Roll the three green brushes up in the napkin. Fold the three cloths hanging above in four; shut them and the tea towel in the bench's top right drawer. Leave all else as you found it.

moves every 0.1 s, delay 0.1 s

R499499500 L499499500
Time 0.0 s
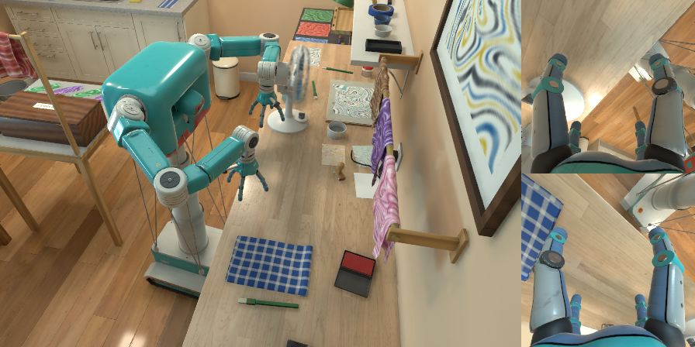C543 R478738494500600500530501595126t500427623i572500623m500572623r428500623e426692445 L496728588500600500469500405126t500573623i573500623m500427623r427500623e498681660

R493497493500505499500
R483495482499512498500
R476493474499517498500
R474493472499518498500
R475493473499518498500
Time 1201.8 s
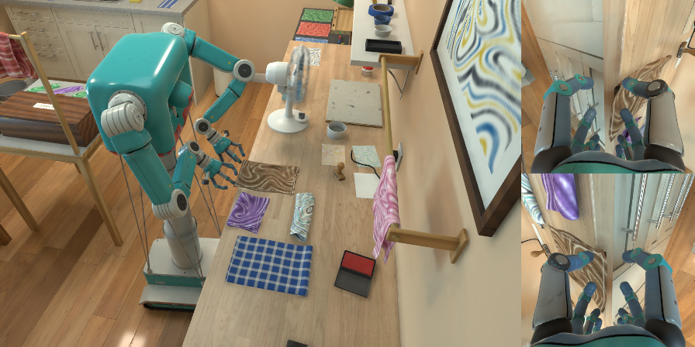C543 R458770531571571495460545580055t500466623i534500624m500534623r466500624e415730463 L463770563567571477567455559055t500534623i534500623m500466624r466500623e471691617

hold
hold
hold
R505502499 L505502499
R509505498 L510505498
R511507497 L512506498
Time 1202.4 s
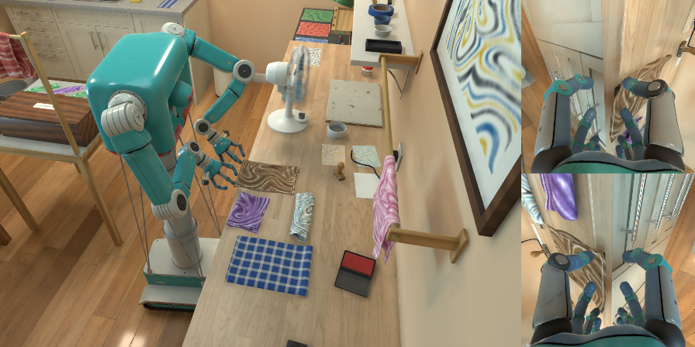C543 R459771531571571495460545580055t500466623i534500624m500534623r466500624e415730462 L464771563567570478567454558055t500534623i534500623m500466624r466500623e471691617

R511506497t500501499i498500499m500498499r502500499 L512505498t500498500i499500500m500502500r502500500
R510502497t500505499i493500498m500493498r508500498 L511503498t500495498i493500498m500507498r507500498
R510499497t500503500i497500500m500497500r503500500 L510500498t500497500i496500500m500503500r503500500
R511497498t500502500i496500499m500496499r504500499 L509498498t500496499i495500499m500505499r505500499
R510496498t500500501i501500501m500501501r499500501 L508498498t500501501i501500501m500500501r499500501
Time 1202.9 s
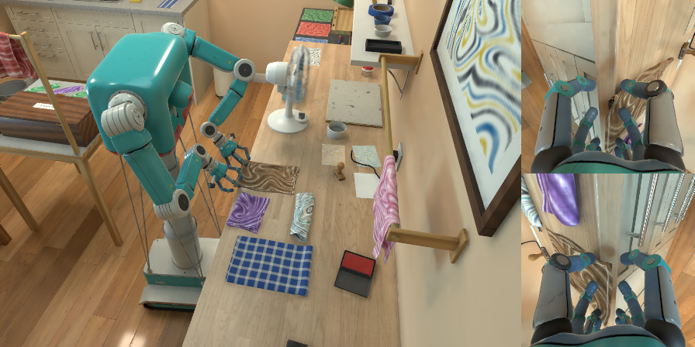C543 R465773530571571495460545580047t500469622i530500622m500530622r470500622e417729461 L470774562567570478567454559047t500531623i530500622m500470623r470500622e471690617

R506497499 L506498499t500501500m500499500
hold
L499499500
Rt500503500i497500500m500497500r503500500 Lt500497500i497500500m500502500r502500500
R499499500t500505499i494500499m500494499r506500499 Li494500499m500505499r506500499
Rt500502500i498500500m500498500r502500500 Li498500500m500502500r502500500
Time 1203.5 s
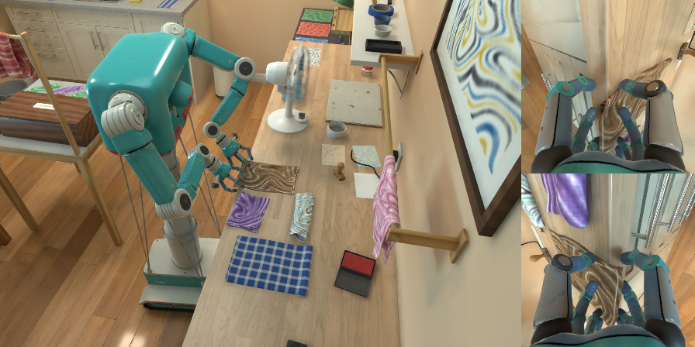C543 R468773529571571495460545580047t500470623i530500623m500530623r470500623e419728461 L473773561567571478567454558047t500530623i531500623m500470623r470500623e472689618

Lt500497499i495500498m500505499r505500498
R499499500t500502500i498500500m500498500r502500500 Lt500493498i490500497m500510497r510500497
Rt500504499i495500499m500495499r506500499 L499499500t500500501i499500500m500500501r501500500
Rt500502500i498500500m500498500r502500500 Lt500497499i496500499m500504499r504500499
Rt500504499i494500498m500494498r506500498 Lt500502501i503500502m500497502r497500502
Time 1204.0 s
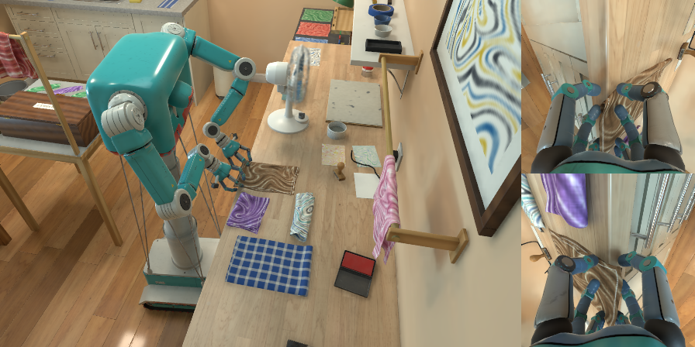C543 R467773529571571495460545580038t500474623i526500623m500526623r474500623e419728461 L473773561567571478567454558033t500524622i522500621m500478621r478500621e472689618

Rt500502500i498500500m500498500r501500500 Lt500498501i500500502m500501501r500500502
R499499500t500503499i496500499m500496499r504500499 L499499500t500499500i499500500m500502500r501500500
Rt500500501i500500501m500500501r500500501 Lt500498500i499500500m500501500r501500500
Rt500503499i496500499m500496499r504500499 Lt500497499i495500499m500504499r505500499
Rt500501501i499500501m500499501r500500501 L499499501t500494498i490500497m500509497r510500497
Rt500502499i497500499m500497499r503500499 Lt500501500i500500501m500501500r501500500
R499498501t500506498i491500497m500492497r509500497 Lt500497500i496500499m500504499r504500499
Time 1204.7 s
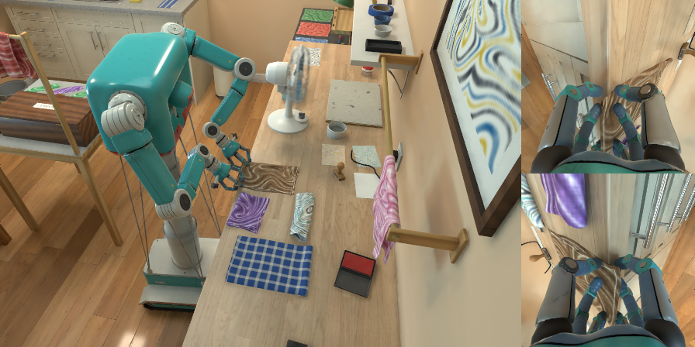C543 R467773529571571495460545580028t500479623i521500623m500520622r480500622e419728461 L472774562567571478567454558024t500520622i518500622m500482621r483500621e472690618

Rt500510496i486500494m500486494r514500494 L499498500t500496499i495500498m500505498r505500498
R499498500t500506498i490500496m500492497r509500497 Lt500496499i495500498m500504499r504500499e501498497
R499497500t500506498i489500496m500492497r508500497 L499497500t500497499m500503499r503500499
Rt500505498i491500496m500493497r507500497 Li498500500r502500500
R500498500 L499498500m500502500
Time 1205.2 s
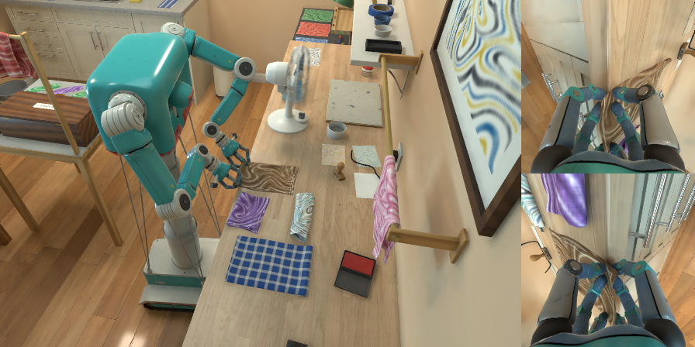C543 R467772529571571495460545580008t500488619i511500619m500510618r490500619e419729461 L472773562567571478567455558017t500517621i514500620m500486620r486500620e472689617

R500498500t500504499i492500497r508500497 L499498500t500499500i498500500r502500500
Rm500493497 Lt500498500i498500499m500502500r502500499
Rr508500496 Li498500499m500502499r503500499
Rt500505498i492500496m500492497r509500496 Lt500498500i497500499m500503499
Lt500498500m500503499r503500499
Li497500499m500503499r503500499
Rt500504499i493500497m500493497r508500497 Li499500500m500501500r502500500
Rt500502499i495500498m500495498r506500497 Lm500501500
Rt500502500i496500499m500496499r505500498 L501500500i499500500m500502500
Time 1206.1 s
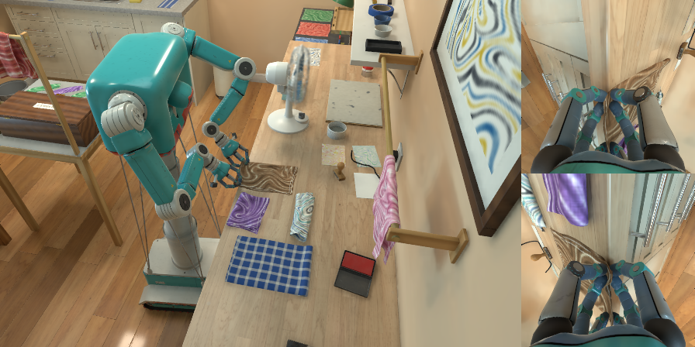C543 R466772529571571495460545580007t500489621i509500620m500509620r490500621e419729461 L472773562567570478567454558011t500513621i511500620m500489621r489500621e472689617

Rt500501500i498500500m500498499r503500499 Li498500500
Rt500499501i500500501m500500501r501500500 Lt500498500r503500499
Ri501500501m500501501r500500501 Lt500498499i497500499m500504498r504500498
Rt500499501m500501501 Lt500497499i496500498r505500498
Rt500499501i502500502m500501501r499500501
Rt500499501 Li497500499
Rm500501500 Lm500503499
Lt500499499i498500499m500502499r503500499
Lt500499500i499500500m500501500r502500500
R501499499i502500501 L501499500t500497499i495500498m500505498r506500498
R501498499r499500500 L501498500t500493497i490500495m500511494r511500494
R501497499t500501500i499500500m500499500r501500500 L501496500t500492496i488500494m500512494r512500493
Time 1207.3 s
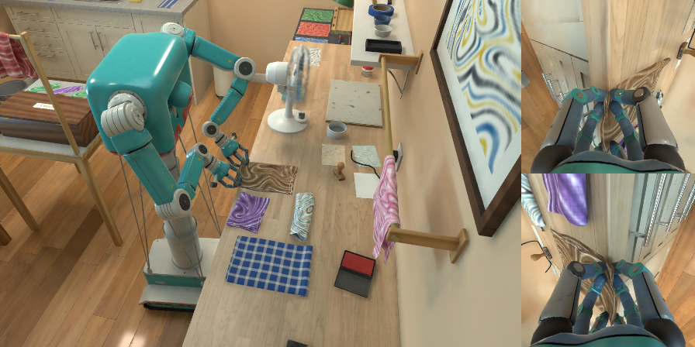C543 R466772530571571495460545580011t500487623i511500622m500512622r489500622e419729461 L472773562567570478567454558010t500513621i511500621m500489621r489500621e472689617

R501496499t500505498i493500497m500493497r507500497 L501496500t500492496m500511494r512500493
R501496499t500509495i487500493m500487493r513500493 L501496500
R501495500t500509495i485500491m500486492r514500492 L500496500t500495498i493500496m500508496r510500495
R501495500 L500496500t500499500i497500499m500503499r505500498
R499496501t500504498i492500496m500492496r508500496 L500496500i499500500m500502499r504500499
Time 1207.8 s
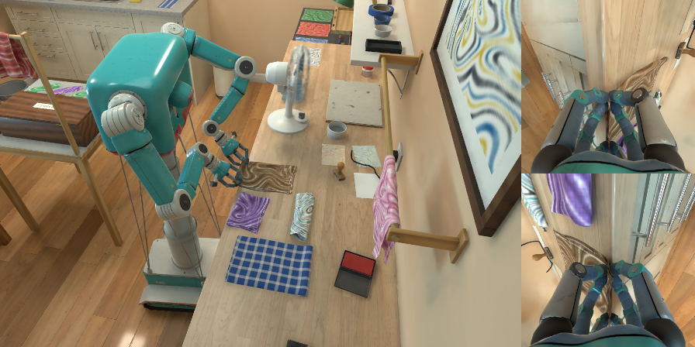C543 R467770529571571495460545580004t500491621i509500621m500509621r491500621e419728461 L472771562567571478567454558005t500510621i508500620m500491620r490500621e472688617

R498496500t500501500i496500498m500497498r504500498 L499496500
Li498500499m500503499
Rm500496498
Ri495500498 Li497500499
Lr505500498
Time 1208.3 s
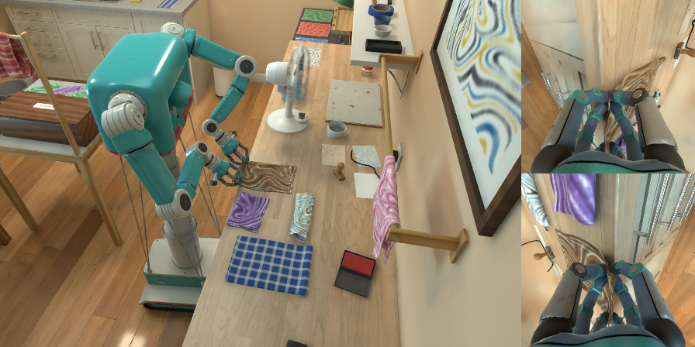C543 R466769529571571495460545580006t500491621i510500622m500510621r491500621e419728461 L472770562567571478567454558007t500511621i508500621m500491621r490500622e473687617

hold
hold
R500499500
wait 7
R498492501500500502500 L498492500500500503500
R496486501501500505500 L496486501501500506500
R495483501502500508500 L495483501502500507500
R494484500502500509500 L494483501502500508500
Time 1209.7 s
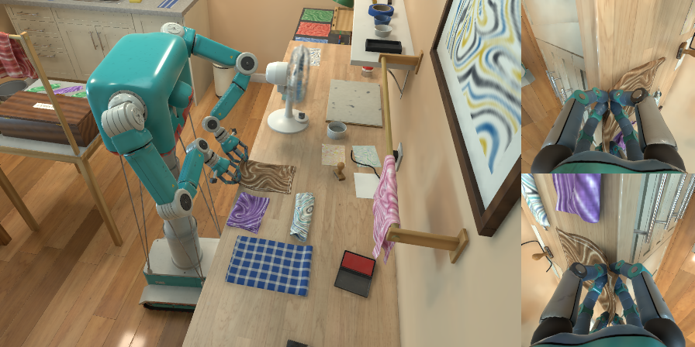C543 R465766530567574496458543580006t500491621i510500622m500510621r491500621e420728461 L471767562563574478570458558007t500511621i508500621m500491621r490500622e474684618

R494484501501500509500 L494483500501500509500
R494484501501500509500 L494484501502500510500
R493484502502500509500 L493484501502500510500e506478503
R493485502502500509500 L493485501502500509500
R493485501502501510500 L493485501502500509500
